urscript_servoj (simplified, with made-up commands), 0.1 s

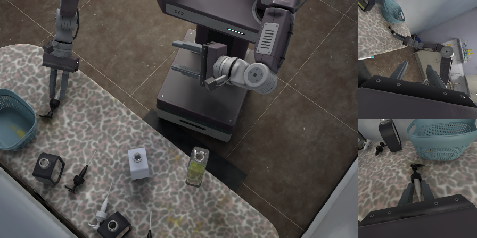R joints 42 61 99 112 39 26, 546 -416 730, 75 11 -65, 14 -99 -1, 25. L joints 4 32 79 61 94 120, 437 -16 1069, -19 -88 -43, -63 -23 75, 56. Torso joints 547. Camera 1037 195 2107, -38 -12 -92, -36 93 2
right: servoj([0.7259, 1.0633, 1.7218, 1.9583, 0.6798, 0.4451])
right: rq_move(196)
left: servoj([0.0674, 0.5499, 1.3864, 1.0603, 1.6470, 2.0912])
left: rq_move(125)
set_torso([0.547])

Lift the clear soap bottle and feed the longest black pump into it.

right: servoj([0.7259, 1.0608, 1.7222, 1.9543, 0.6785, 0.4503])
right: rq_move(207)
